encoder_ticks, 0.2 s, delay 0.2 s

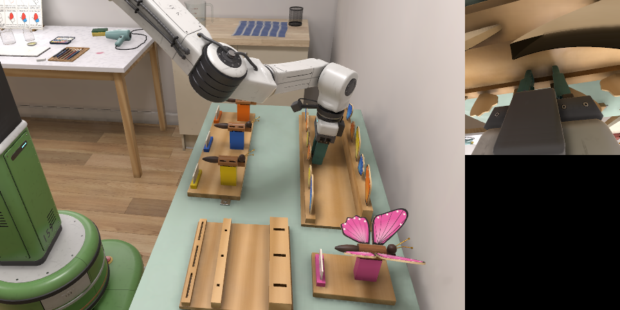R joints 41 55 -97 81 62 -84 51, 842 -5 24, -14 1 -99, -11 -99 0, 40. Torso joints 605. Base. Camera 630 -910 638, -2 83 -56, 100 2 -2
2512,2671,943,2965,2751,1095,2629,40,605,0,0,2048

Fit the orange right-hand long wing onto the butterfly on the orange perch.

2511,2694,946,2978,2775,1082,2637,40,605,0,0,2048
